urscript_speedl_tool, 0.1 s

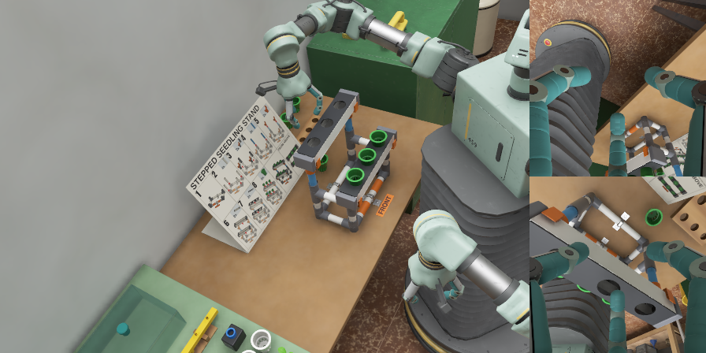R -93 983 1053, 7 99 -7, 40 4 92, 65, tips 0 -41 146, 35 20 147, -35 20 146. L 152 1058 523, -2 100 6, -84 2 -55, 62, tips 0 39 146, 34 -19 146, -34 -20 146. Base. Camera 1329, -15 75 64, 98 20 0

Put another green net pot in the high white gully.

speedl(in_tool([0.010, 0.196, 0.135, -0.02, -0.03, -0.44]), a=5) # right
rq_move(138) # right
set_thumb([0.000, 0.000, 0.000]) # right
set_index([0.000, 0.000, 0.000]) # right
set_middle([0.000, 0.000, 0.000]) # right
speedl(in_tool([-0.004, -0.002, -0.001, 0.00, 0.00, 0.00]), a=5) # left
rq_move(145) # left
set_thumb([0.000, 0.000, 0.000]) # left
set_index([0.000, 0.000, 0.000]) # left
set_middle([0.000, 0.000, 0.000]) # left
set_base([0.000, 0.000, 0.00])
